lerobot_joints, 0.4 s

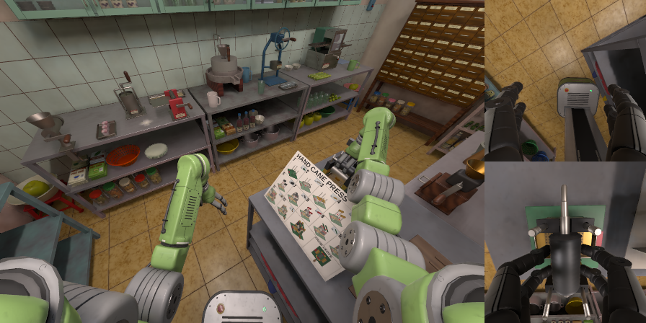R joints 28 55 22 29 49 -133 -98, 628 -486 132, 0 -1 -100, -48 88 -1, 40, tips 18 -27 146, 18 29 146, -18 29 146, -18 -27 146. L joints -8 -37 97 54 118 150 -144, 435 148 88, 0 0 -100, 0 -100 0, 126, tips 18 74 147, 18 -74 147, -18 -74 147, -18 74 147. Torso joints 674. Base. Camera 116 -2 701, 69 1 -72, 1 -100 0
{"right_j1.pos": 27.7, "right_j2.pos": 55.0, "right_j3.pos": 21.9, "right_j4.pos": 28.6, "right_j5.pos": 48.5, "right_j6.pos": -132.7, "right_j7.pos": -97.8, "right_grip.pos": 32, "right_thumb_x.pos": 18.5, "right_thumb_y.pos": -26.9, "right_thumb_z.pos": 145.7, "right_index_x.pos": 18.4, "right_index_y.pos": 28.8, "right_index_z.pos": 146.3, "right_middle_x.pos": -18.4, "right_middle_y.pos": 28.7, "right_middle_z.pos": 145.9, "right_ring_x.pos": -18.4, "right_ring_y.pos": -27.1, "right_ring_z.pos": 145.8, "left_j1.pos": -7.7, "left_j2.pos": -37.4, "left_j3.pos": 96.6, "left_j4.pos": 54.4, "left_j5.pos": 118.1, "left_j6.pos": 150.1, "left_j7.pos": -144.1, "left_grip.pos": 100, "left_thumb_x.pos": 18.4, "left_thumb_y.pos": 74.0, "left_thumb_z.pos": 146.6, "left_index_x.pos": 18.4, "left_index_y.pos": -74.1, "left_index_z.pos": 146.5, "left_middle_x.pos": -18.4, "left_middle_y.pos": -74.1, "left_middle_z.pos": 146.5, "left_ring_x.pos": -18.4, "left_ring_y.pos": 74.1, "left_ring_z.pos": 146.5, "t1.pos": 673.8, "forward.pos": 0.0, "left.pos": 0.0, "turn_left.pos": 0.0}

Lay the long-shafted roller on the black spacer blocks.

{"right_j1.pos": 27.7, "right_j2.pos": 55.0, "right_j3.pos": 21.4, "right_j4.pos": 28.8, "right_j5.pos": 48.1, "right_j6.pos": -132.0, "right_j7.pos": -98.2, "right_grip.pos": 20, "right_thumb_x.pos": 18.5, "right_thumb_y.pos": -17.9, "right_thumb_z.pos": 143.7, "right_index_x.pos": 18.4, "right_index_y.pos": 14.8, "right_index_z.pos": 143.3, "right_middle_x.pos": -18.4, "right_middle_y.pos": 14.7, "right_middle_z.pos": 142.9, "right_ring_x.pos": -18.4, "right_ring_y.pos": -14.1, "right_ring_z.pos": 142.8, "left_j1.pos": -7.7, "left_j2.pos": -37.4, "left_j3.pos": 96.5, "left_j4.pos": 54.5, "left_j5.pos": 118.2, "left_j6.pos": 150.0, "left_j7.pos": -144.1, "left_grip.pos": 100, "left_thumb_x.pos": 18.4, "left_thumb_y.pos": 74.0, "left_thumb_z.pos": 146.6, "left_index_x.pos": 18.4, "left_index_y.pos": -74.1, "left_index_z.pos": 146.5, "left_middle_x.pos": -18.4, "left_middle_y.pos": -74.1, "left_middle_z.pos": 146.5, "left_ring_x.pos": -18.4, "left_ring_y.pos": 74.1, "left_ring_z.pos": 146.5, "t1.pos": 674.2, "forward.pos": 0.0, "left.pos": -0.1, "turn_left.pos": 0.0}
